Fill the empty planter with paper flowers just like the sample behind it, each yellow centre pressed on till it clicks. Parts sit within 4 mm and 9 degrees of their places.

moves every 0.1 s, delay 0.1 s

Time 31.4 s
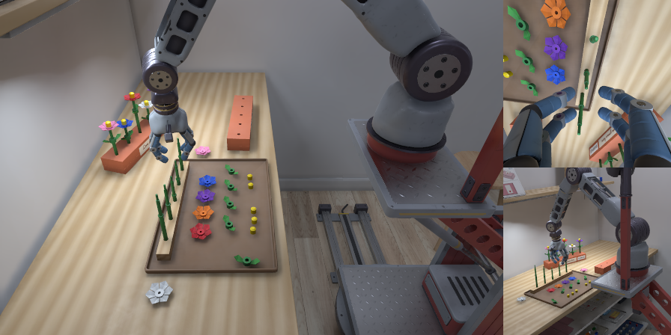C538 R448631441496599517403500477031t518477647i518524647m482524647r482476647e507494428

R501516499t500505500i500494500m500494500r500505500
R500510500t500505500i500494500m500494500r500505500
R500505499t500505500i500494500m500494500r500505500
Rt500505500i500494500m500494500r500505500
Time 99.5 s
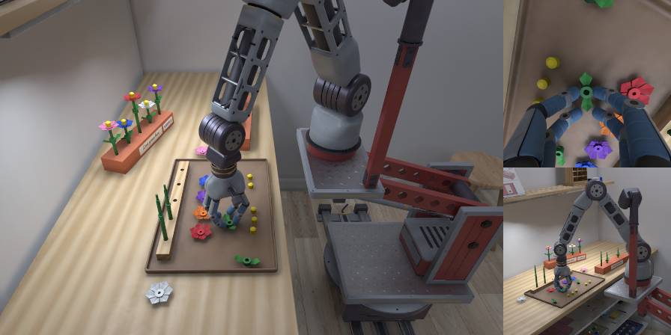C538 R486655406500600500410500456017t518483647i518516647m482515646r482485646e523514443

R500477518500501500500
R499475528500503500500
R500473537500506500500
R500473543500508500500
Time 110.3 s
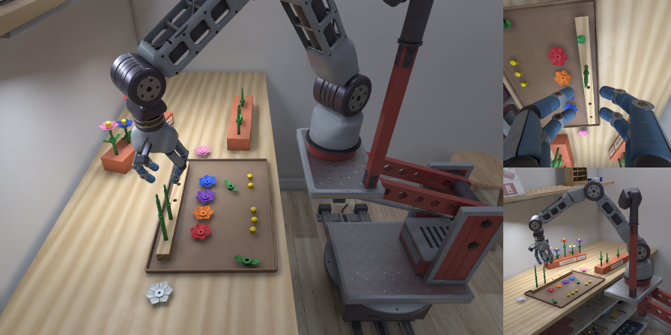C538 R451621407501598518400500504037t518473647i518527647m482526646r482474646e517516447

R501515498t500505500i500494500m500495500r500505500
R501519499500499499500t500505500
R500518499t500505500i500494500m500495500r500505500
R500516500499500500500t500505500i500494500m500495500r500505500
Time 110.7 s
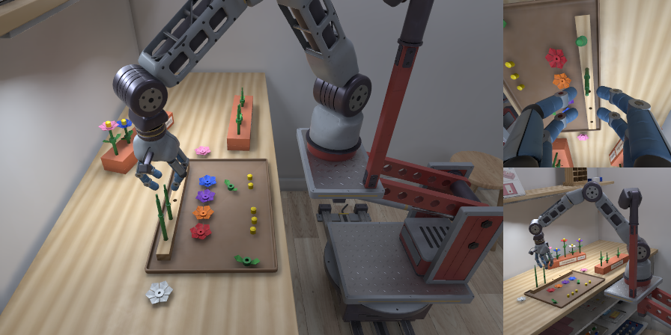C538 R451627407501598518400501503027t518478647i518521647m482522646r482478646e515518445

R500510500t500505500i500494500m500495500r500505500
R500504500t500505500i500494500m500495500r500505500
Rt500505500i500494500m500495500r500505500
Rt500505500i500494500m500495500r500505500
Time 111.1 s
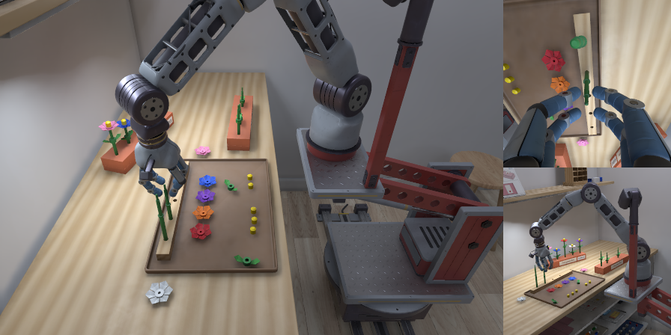C538 R451631407501599517400500503014t518484647i518515647m482517647r482483647e514519444

Rt500505500i500494500m500495500r500505500
Rt500505500i500494500m500495500r500505500
Rt500503500i500499499m500495500r500505500
Rt500499500i500499499m500495500r500505500
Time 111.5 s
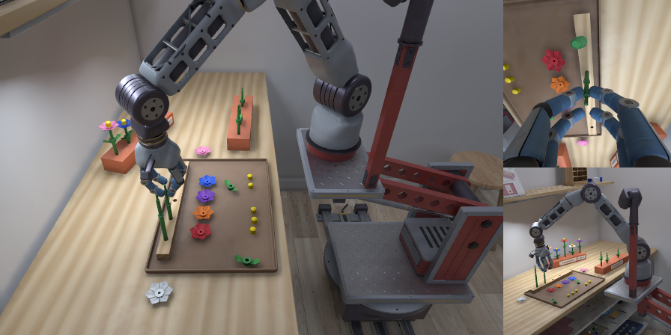C538 R451631407501599517400500503005t518489647i518510648m482511647r482489647e514519444

Rt500499499m500495500r500505500
Rt500502499i500498499m500497500r500503500
Rt500505498i500495498m500498498r500502498
R500496500t500505499m500498498r500502498
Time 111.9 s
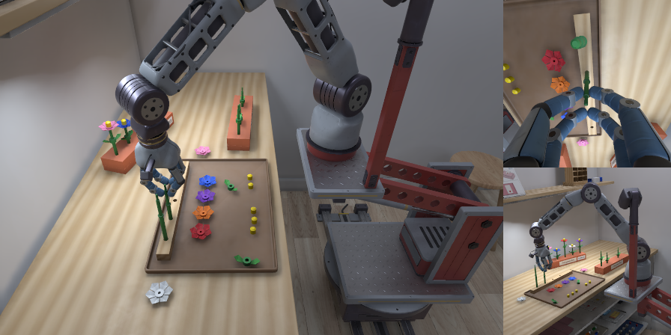C538 R451631407501599517400500503006t518489647i518511647m482507647r482493647e514519444

R500491500
R500484500
R500480500t500503499
R500481502
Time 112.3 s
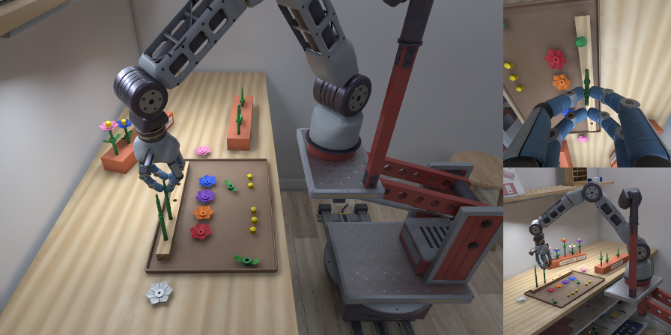C538 R451626407501599517400500503004t518490647i518510647m482507646r482493646e515518445

R501484506
R502486515
R504487525
R504489536
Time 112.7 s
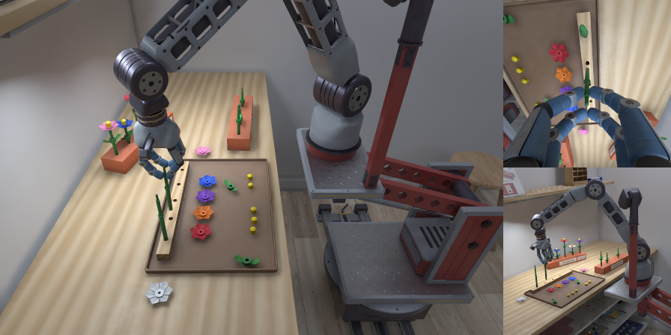C538 R452619411501599517400500503004t518490647i518510647m482507646r482493646e518515449

R505490544
R504492550
R504492552
R503494553
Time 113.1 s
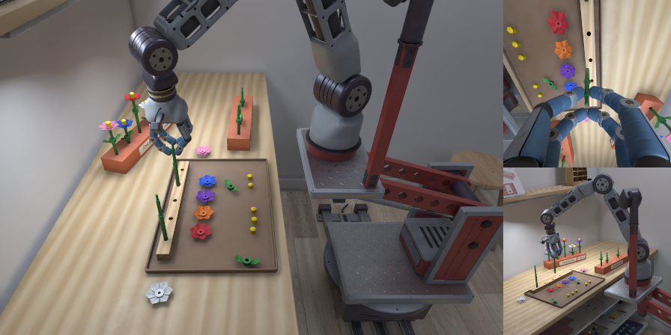C538 R454615431501599516400500503004t518490647i518510647m482507646r482493646e524508459

R503494553
R503495554
R503495554
R503497553
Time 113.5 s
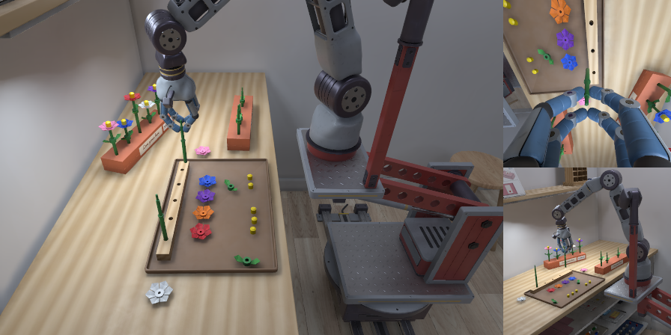C538 R455613454501599516400500503004t518490647i518510647m482507646r482493646e530504470

R504497553
R504496553
R505497553
R505497553
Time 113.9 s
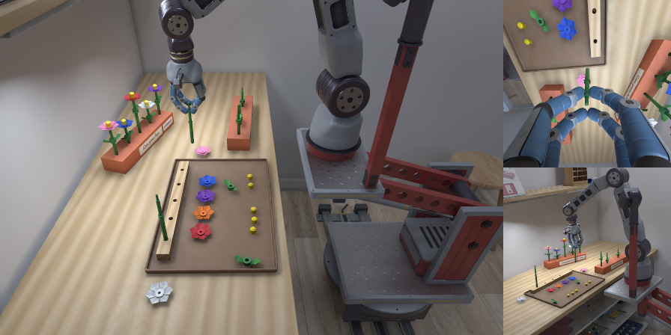C538 R457611477501599516400500503004t518490647i518510647m482507646r482493646e535501478

R506498553
R507497553
R509498553
R510498553
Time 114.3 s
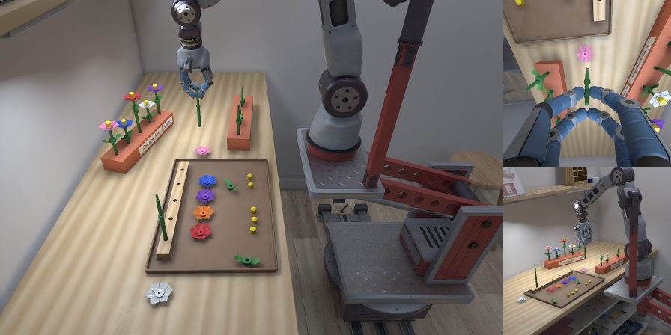C538 R460610500501599516400500503004t518490647i518510647m482507646r482493646e539500484

R511498552
R513498552
R515499551
R517500550
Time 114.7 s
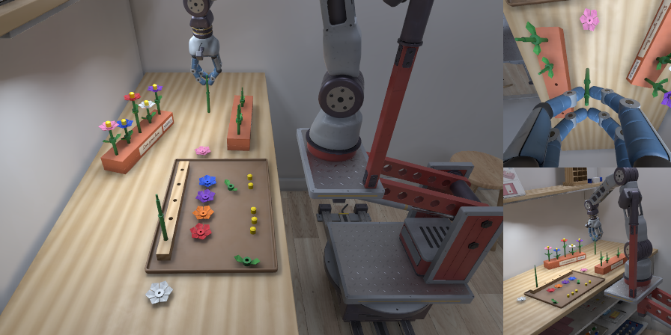C538 R465609523501599516400500503004t518490647i518510647m482507646r482493646e542500490

R519500550
R521500550
R523501548
R526503546
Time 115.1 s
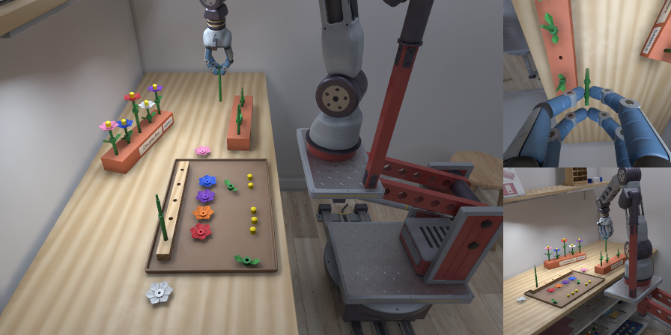C538 R473610544501599516400500503004t518490647i518510647m482507646r482493646e544500495

R527503544
R527504538
R525505531
R521507524
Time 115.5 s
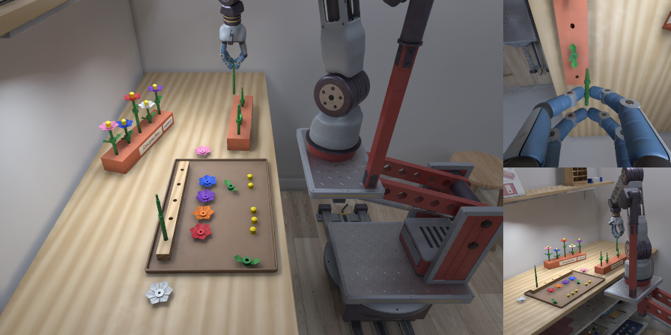C538 R485611562500599516400500503004t518490647i518510647m482507646r482493646e546500500

R516508517
R510508510
R505507505
R502504502
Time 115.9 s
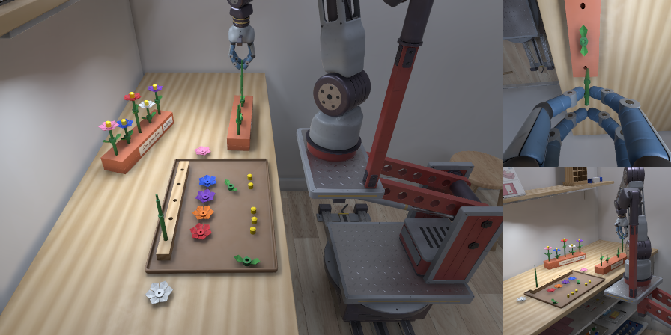C538 R491614569501599517400500503004t518490647i518510647m482507646r482493646e546500503

hold
hold
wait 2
R500502499
R500504499500500499500
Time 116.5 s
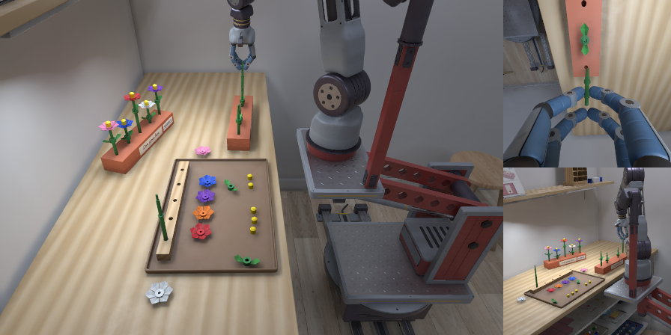C538 R491615569501599517400500503004t518490647i518510647m482507646r482493646e546500504

R501505499
R502504499501500499500
R501504499
R500505499
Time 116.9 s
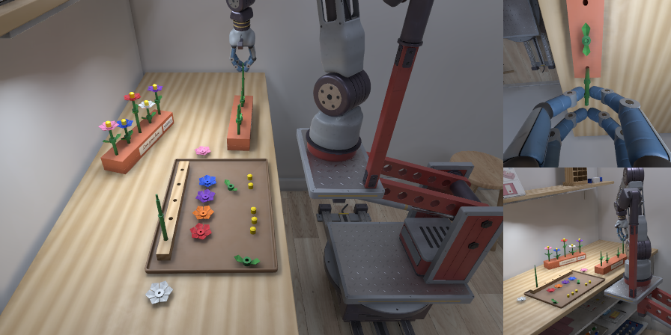C538 R492617569502598518400502503004t518490647i518510647m482507646r482493646e545501504

R500506500
R500506500
R500507500
R500508500
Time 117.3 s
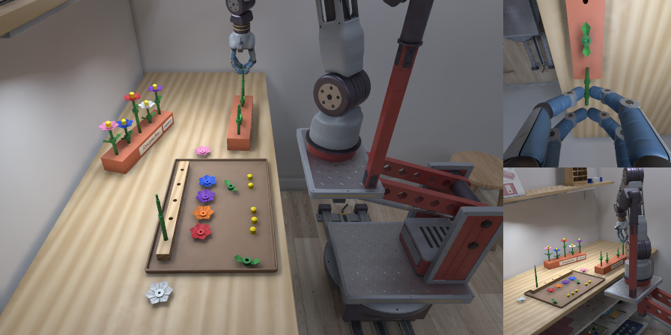C538 R492620568502598518400502503004t518490647i518510647m482507646r482493646e544501505

R500510500
R500510500
R500510500
R500509500
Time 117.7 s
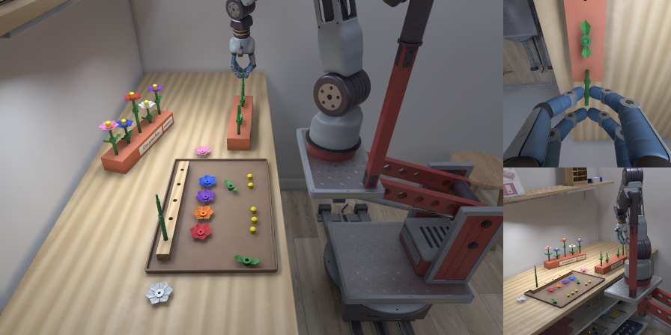C538 R492624568502598518400502503004t518490647i518510647m482507646r482493646e543502507

R500507500
R500505500
hold
hold
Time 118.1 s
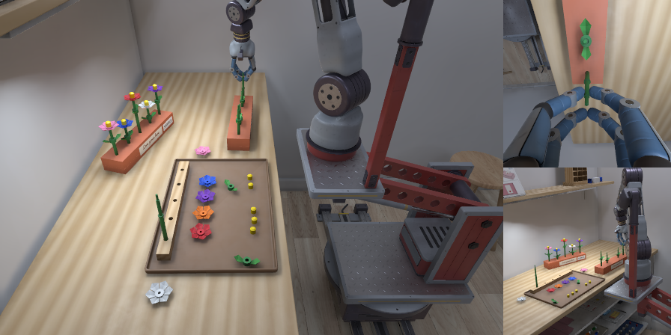C538 R492627568502598518400502503004t518490647i518510647m482507646r482493646e541503508

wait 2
Rt500501500i500498500m500499500r500501500
R500499500t500499500i500499500m500499500r500501500
Ri500501500m500501500r500499500
R500498500
R500495500t500499500i500501500m500502500r500498500
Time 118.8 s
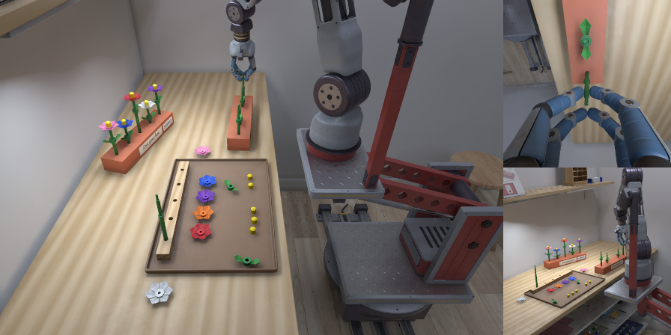C538 R492626568502598518400502503007t518489647i518511647m482508646r482492646e541502508

R500490500i500502500m500502500r500498500
R500484500t500495500i500505500m500506500r500494500
R500479499t500492499i500508499m500509500r500491500
R499480496t500490499i500510499m500512500r500488500
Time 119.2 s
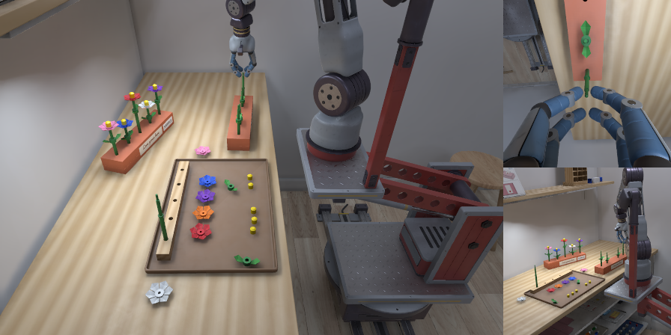C538 R492621568502598518400502503013t518486647i518514647m482511646r482489646e543502506

R496483492500501500500t500489500i500511500m500513501r500487501
R492486483500504500500t500490500i500511500m500513500r500487500
R490488473500508500500m500509500r500491500
R488491466500513500500i500504500m500505500r500495500
